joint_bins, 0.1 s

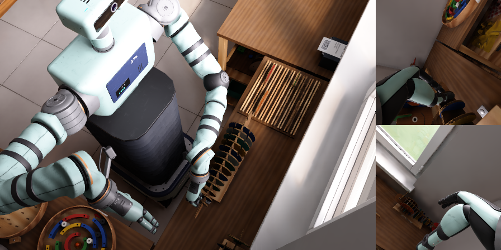R joints 119 100 -76 111 -113 102 -172, 430 -333 1279, 0 0 -100, 100 0 0, 81, tips 13 -10 103, 18 89 104, 3 90 105. L joints 60 5 -57 77 61 -68 2, 466 -165 866, 29 3 -96, -11 99 0, 0, tips 14 -33 105, 14 -46 105, 6 -37 58. Torso joints 270. Base. Camera 649 -350 2091, -28 30 -91, 81 58 -7

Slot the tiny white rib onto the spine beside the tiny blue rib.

128 128 128 128 128 128 128 255 128 128 128 128 128 128 128 128 128 128 128 128 128 128 128 128 0 128 128 128 128 128 128 128 128 128 128 128 128 128
